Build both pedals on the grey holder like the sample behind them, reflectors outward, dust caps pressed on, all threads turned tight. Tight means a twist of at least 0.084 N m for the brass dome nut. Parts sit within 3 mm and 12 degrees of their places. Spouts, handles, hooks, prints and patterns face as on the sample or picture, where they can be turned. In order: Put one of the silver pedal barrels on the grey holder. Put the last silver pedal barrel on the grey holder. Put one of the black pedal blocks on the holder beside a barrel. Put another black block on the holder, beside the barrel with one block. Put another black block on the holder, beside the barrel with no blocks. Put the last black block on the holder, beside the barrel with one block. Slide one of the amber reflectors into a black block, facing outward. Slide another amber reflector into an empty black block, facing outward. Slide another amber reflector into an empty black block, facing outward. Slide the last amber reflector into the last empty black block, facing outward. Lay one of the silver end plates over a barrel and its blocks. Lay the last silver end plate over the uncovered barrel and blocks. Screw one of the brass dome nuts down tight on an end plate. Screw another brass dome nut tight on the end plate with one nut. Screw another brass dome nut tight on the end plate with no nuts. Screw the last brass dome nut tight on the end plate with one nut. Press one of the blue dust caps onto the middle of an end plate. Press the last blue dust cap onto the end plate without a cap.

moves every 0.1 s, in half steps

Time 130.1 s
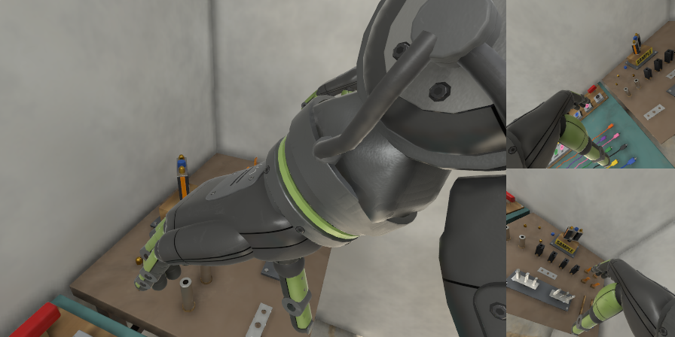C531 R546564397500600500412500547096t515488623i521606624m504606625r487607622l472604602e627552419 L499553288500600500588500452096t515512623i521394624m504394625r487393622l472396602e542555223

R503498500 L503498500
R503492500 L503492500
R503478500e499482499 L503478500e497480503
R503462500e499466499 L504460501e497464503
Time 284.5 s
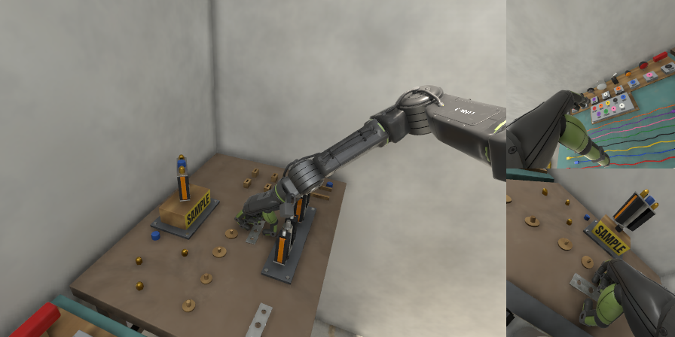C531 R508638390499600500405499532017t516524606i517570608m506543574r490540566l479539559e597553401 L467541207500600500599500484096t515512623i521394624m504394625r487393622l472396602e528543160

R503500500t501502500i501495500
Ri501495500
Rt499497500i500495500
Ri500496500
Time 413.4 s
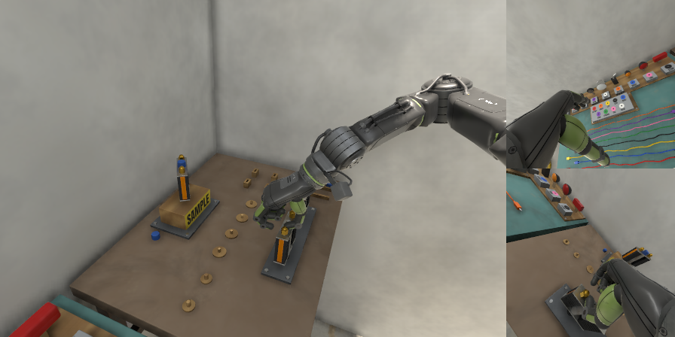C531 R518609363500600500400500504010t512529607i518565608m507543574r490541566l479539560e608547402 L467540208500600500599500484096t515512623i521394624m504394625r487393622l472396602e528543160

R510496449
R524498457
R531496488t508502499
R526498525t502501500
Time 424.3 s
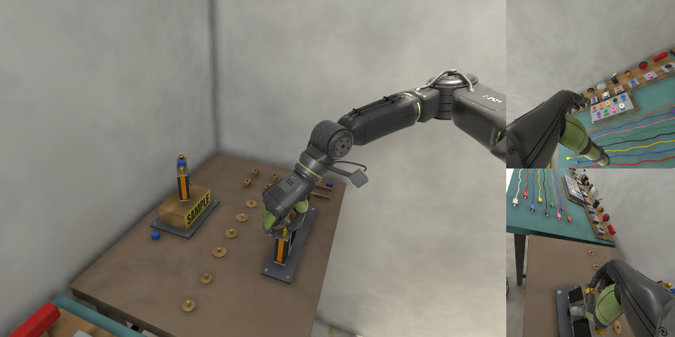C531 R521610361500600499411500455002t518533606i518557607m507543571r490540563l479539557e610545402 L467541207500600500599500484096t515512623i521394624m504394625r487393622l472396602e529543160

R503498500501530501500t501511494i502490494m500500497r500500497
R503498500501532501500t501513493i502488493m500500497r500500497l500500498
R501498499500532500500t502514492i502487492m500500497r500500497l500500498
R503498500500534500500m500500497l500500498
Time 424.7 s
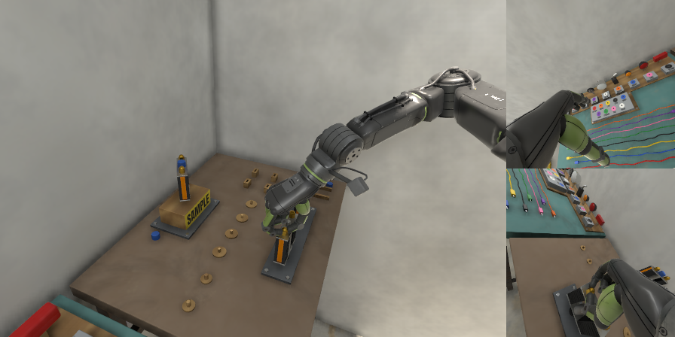C531 R521610361500600500403500476001t516534606i518558607m507543567r490540560l479540554e611544402 L467541207500600500599500484096t515512623i521394624m504394625r487393622l472396602e529543160

R503498500500534500500t503515491i503486491m500500497r500501497l500501498
R501498501500534500500t504516490i503485490m500500497l500501498
R501498501500530500500m500501498
R501498501500522500500r500501499l500501499
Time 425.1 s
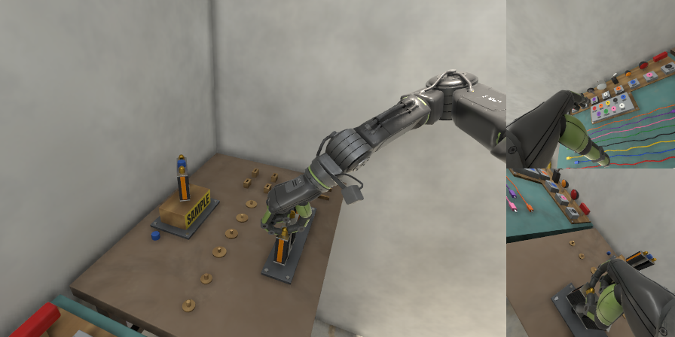C531 R521610361499600500400499500002t515534606i520558608m507544564r490541557l478541552e610545402 L467541207500600500599500484096t515512623i521394624m504394625r487393622l472396602e529543160

R503498500500514500500
R503500500500512500500
R501498499500500500500t506516490m500501499r499501499
hold
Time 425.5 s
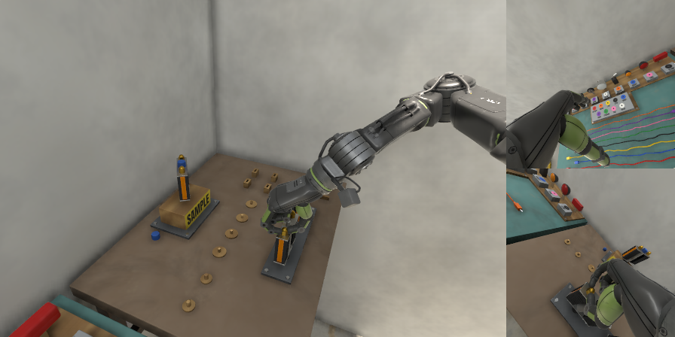C531 R521610361499600500400499506002t515534606i520558608m507545563r490542556l478542551e609546402 L467541207500600500599500484096t515512623i521394624m504394625r487393622l472396602e528543160

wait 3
Rt505514492i501486491
Rt502506497i500494497
Rt500499500i500501500
Rt500497501i500503500
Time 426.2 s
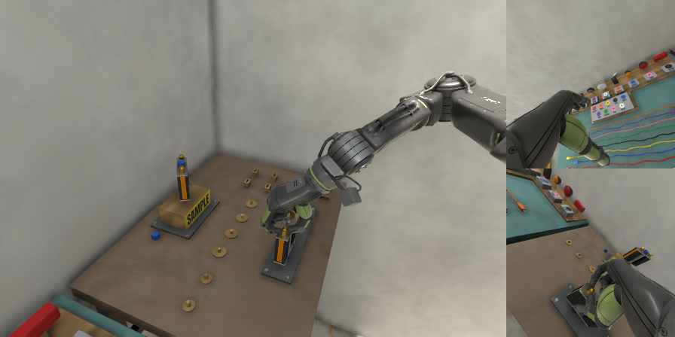C531 R521610361499600500400499505003t515534606i520558608m507545562r490543556l478542551e609546402 L467541207500600500599500484096t515512623i521394624m504394625r487393622l472396602e529543160

Rt500495501i500505500
Rt501492501i499509500m500499504r500500503l501498502
Rt502494500i498507500m500498507r500499504l500499503
R503498500t502498499i498504500m500498507r500498507l501498506
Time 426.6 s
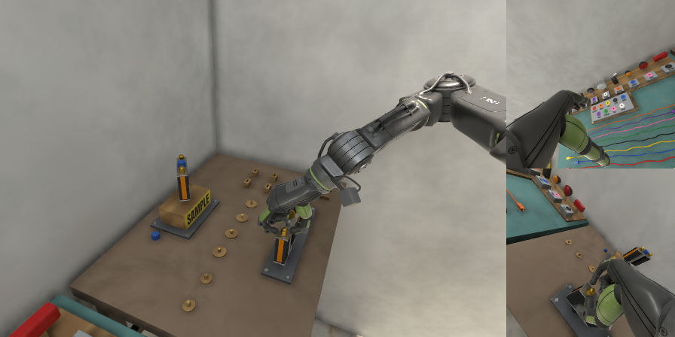C531 R521610361499600500400499505014t515526607i519566608m507544566r490542558l478540553e609546402 L467541207500600500599500484096t515512623i521394624m504394625r487393622l472396602e529543160

Rm499500506l500499504
Ri499500500m499500505r500500503
Rr500500502l500500502
Rm500500502r500500502
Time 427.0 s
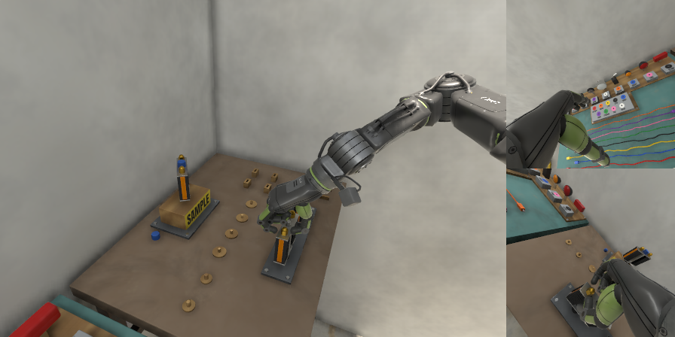C531 R521610361499600500400499505014t517526606i517567608m506543573r490541564l478539558e609546402 L467541207500600500599500484096t515512623i521394624m504394625r487393622l472396602e529543160

Rl501500502
R501488499r500500502
R501476499
R503466500
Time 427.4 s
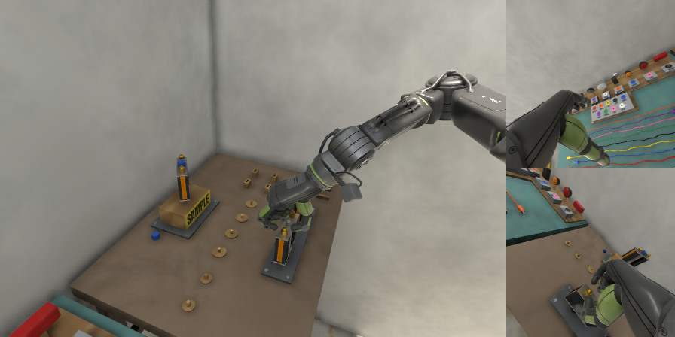C531 R521608361499600500400499505014t517526606i517567608m506543574r490541566l479539559e610545402 L467541207500600500599500484096t515512623i521394624m504394625r487393622l472396602e529543160

R503460500
R501462499
R501470499
R500482500
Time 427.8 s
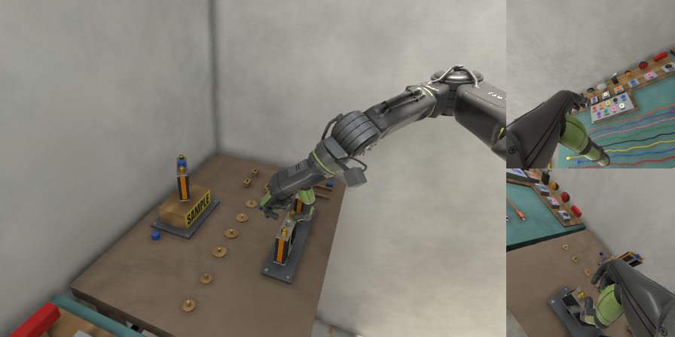C531 R521600361499600500400499505014t517526606i517567608m506543574r490541566l479539559e611543401 L467541207500600500599500484096t515512623i521394624m504394625r487393622l472396602e529543160

hold
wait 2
Ri500501501
Rt501496507i499507509m500500509
Rt502483516i499519516m499508528
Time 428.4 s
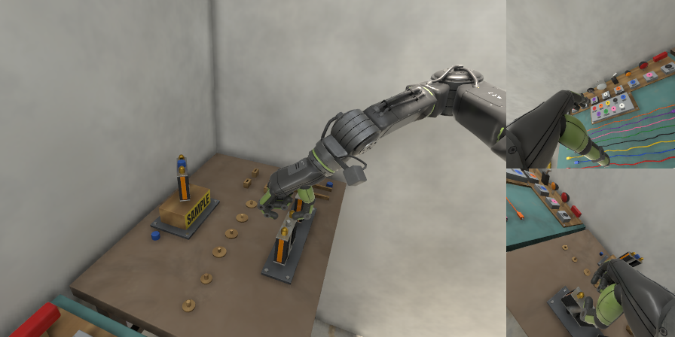C531 R521600362499600500400499505016t517525608i517570611m506543576r490541566l479539559e611543401 L467541207500600500599500484096t515512623i521394624m504394625r487393622l472396602e529543160

Rt500470516i503531514m499535545
Rt499470509i504529506m500557539
Rt498479501i504515500m501553520
Rt498490498i505505499m501527503
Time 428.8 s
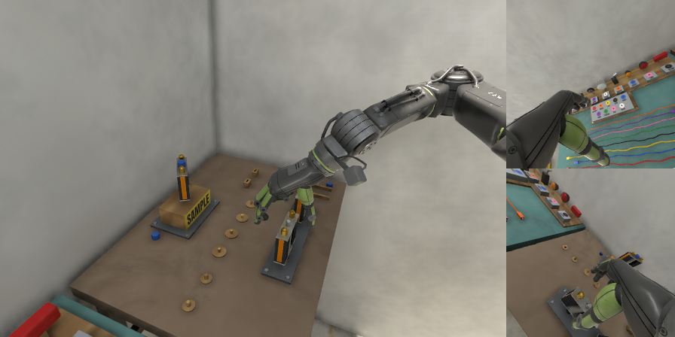C531 R521600362499600500400499505093t517492624i520604624m505595626r490541566l479539559e611543401 L467541207500600500599500484096t515512623i521394624m504394625r487393622l472396602e529543160

Ri504502500m501511500
hold
Rt500499500
hold
hold
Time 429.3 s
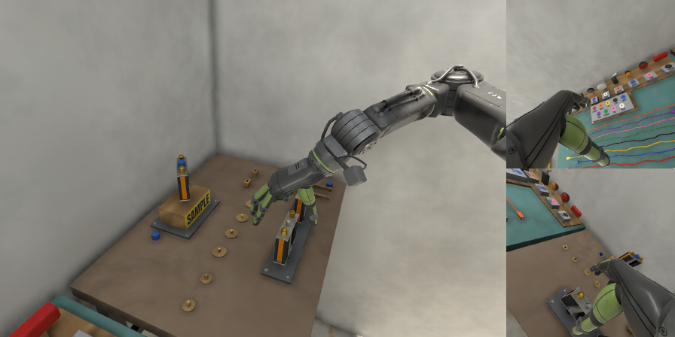C531 R521600362499600500400499505096t515488623i524606624m506606626r490541566l479539559e611543401 L467541207500600500599500484096t515512623i521394624m504394625r487393622l472396602e529543160

hold
R490486502t500513502i500490502m500493500
R473476508501500501500t500517502i500485502m500488500
R451478514t500515501i500487501m500489500
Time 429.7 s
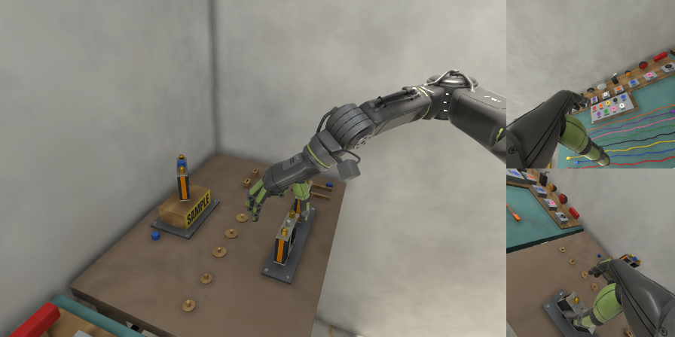C531 R517597363498600501400498505079t515501625i524594626m506597626r490541566l479539559e609545402 L467541207500600500599500484096t515512623i521394624m504394625r487393622l472396602e529543160

R431486520503502500500t500510500i500491500m500489500
R414494524504502501500t499511499i500492499m500488499
R404500525506502503500t499513500i500491500m500488500
R402506528506504503500t500512500i500490500m500488500
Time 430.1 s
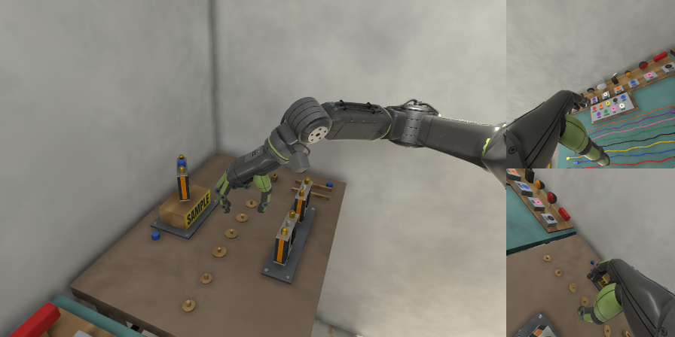C531 R497597368498600503400498506052t515515625i524583626m506583625r490541566l479539559e593562399 L467541207500600500599500484096t515512623i521394624m504394625r487393622l472396602e528543160

R402510528506504503500t500509500i500489500m500488500
R405516528506502503500t500501500i500499500m500498500
R405518528506502503500t501512498i499493499m500494499r500500498l500500499e420522465
R405524528506502503500t500502499i500496499m500498499r500499500l500499500e423516462
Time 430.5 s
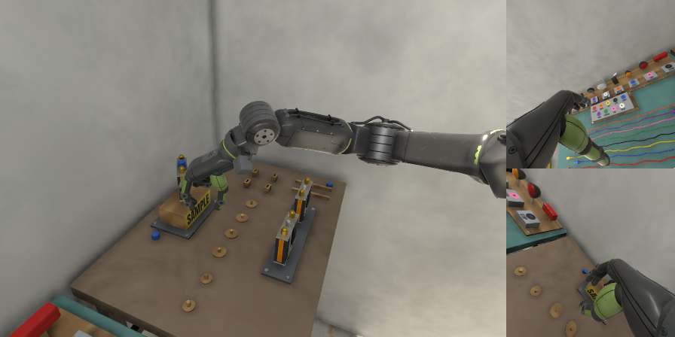C531 R479600373498600506400497508039t515522624i524576626m506576625r490541566l479539559e575570392 L467541207500600500599500484096t515512623i521394624m504394625r487393622l472396602e529543160

R405528528507504504500t501513497i499490498m500491498r500500498l500500499e422514457
R406534529t500499500i500499500m500499500r500500501l500500501e424510453
R409538529506502506500t501508499i500497500m500497500r500500498l501501499
R414548526507502504500t499493502i501502501m500502502r500500501l501500501
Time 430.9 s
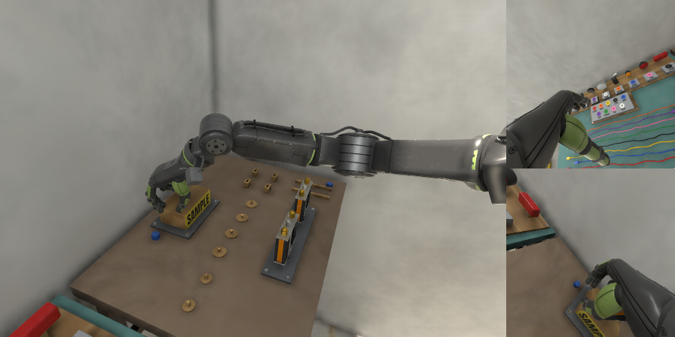C531 R455608379496599509401495510024t516530623i523569625m506570624r490540565l479539559e559572381 L467541207500600500599500484096t515512623i521394624m504394625r487393622l472396602e529543160

R423556523507504504500m500501501
R443560520
R464560515504502504500i500501500
R482552510
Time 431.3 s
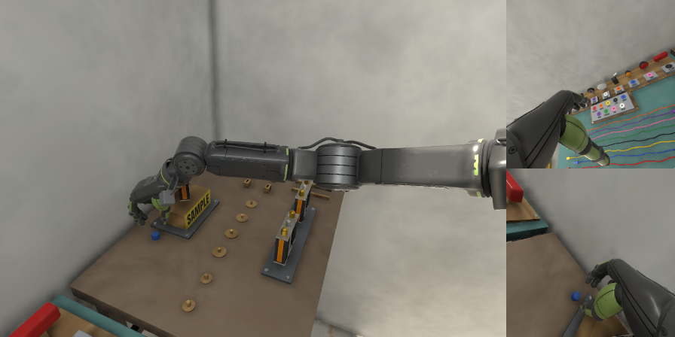C531 R443621382496599512401494511033t514523625i524571625m506571625r490540566l479539560e547572370 L467541207500600500599500484096t515512623i521394624m504394625r487393622l472396602e529543160

R496540507
R503520503
hold
R503498500
hold
